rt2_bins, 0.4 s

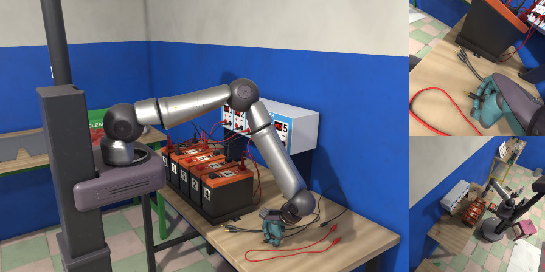R 447 -209 815, -7 2 -100, 26 97 0, 0, tips 18 35 106, 19 57 107, 6 44 74, -10 41 65, -21 39 59. Base. Camera -217 -892 1502, 49 81 -32, 85 -53 -2

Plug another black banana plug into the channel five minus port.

0 128 128 128 128 128 128 255 129 138 122 130 119 121 128 128 125 128 128 126 129 129 126 128 128 128
